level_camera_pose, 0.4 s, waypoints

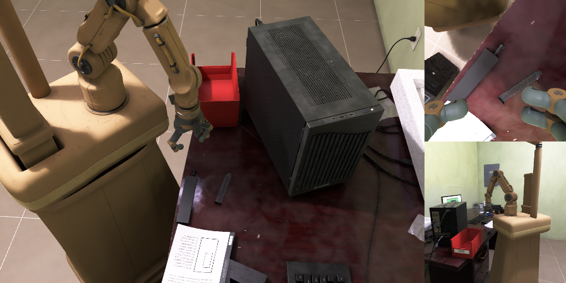R -64 795 637, 0 100 0, 83 0 56, 42, tips 0 -29 108, 10 28 109, -10 28 109. Camera 958, -1 78 63, 100 1 0
R484699409500600500583500556042t500500500i500500500m500500500

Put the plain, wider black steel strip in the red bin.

R483713399500600500599500516043
